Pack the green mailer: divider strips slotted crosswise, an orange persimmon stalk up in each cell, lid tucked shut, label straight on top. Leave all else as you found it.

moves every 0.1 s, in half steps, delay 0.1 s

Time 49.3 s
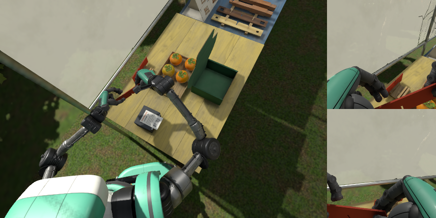C570 R448683349454589498463483592000t515539624i524551626m507552625r490543556l478541551e524691273 L426689338556571541546515412023t515473624i523435625m507434625r490460566l479461560e343702263

L508510506t500496500i500505500m500505500
Lt500496500i500505500m500505500
Lt500496500i500505500m500505500
Lt500496500i500505500m500505500
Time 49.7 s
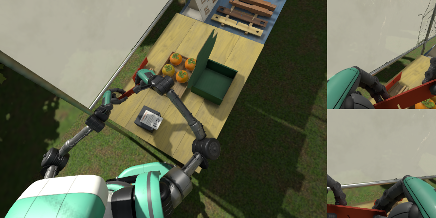C570 R448683349454589498463483592000t515539624i524551626m507552625r490543556l478541551e524691273 L428691340556571542546515412012t515468624i524441626m507441625r490460566l479461560e344702263

Lt500496500i500506500m500505500
Lt500495500i500506500m500505500
Lt500495500m500505500
Lt500495500
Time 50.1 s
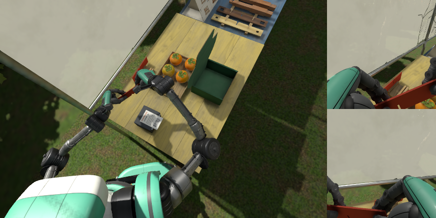C570 R448683348454589498463483592000t515539624i524551626m507552625r490543556l478541551e524691273 L428691340556571542546515412002t515464624i524447626m507446626r490460566l479461560e344702263

Lt500494498i499504498m499503498l500500499
Lt501487495i498507497m499505496r500500497l500500497
Lt502482492i497509496m499508495
Lr500500497
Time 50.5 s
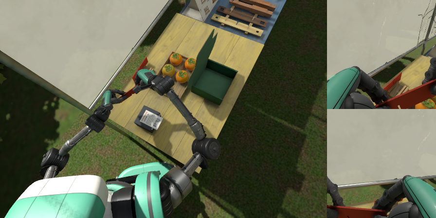C570 R448683348454589498463483592000t515539624i524551626m507552626r490543556l478541551e524691273 L428691340556571542546515412000t515462625i524448626m506448625r490460565l479461559e344702263

Rt502513496i498494498m499493497 Lt502483493i498510496m499509496r500500497l501499497
Rt501504499i499498499m500498499
Rt500499500i500501500m500501500 Lr500500497
Rt500499500 Lr500500497l500500498
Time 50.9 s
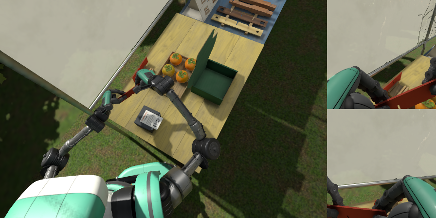C570 R448683348454589498463483592000t515538625i523552626m507552626r490543556l478541551e524691273 L428691340556571542546515412000t515461624i524449625m507449625r490460561l479460555e344702263

Rt500498500i500502500m500502500
Rt500498500i500502500m500503500 Lm499508496r500499497l500500498
Rt500495500i500507500m500507500r500499501l500499501
Rt500494500i500508500m500508500r500499502
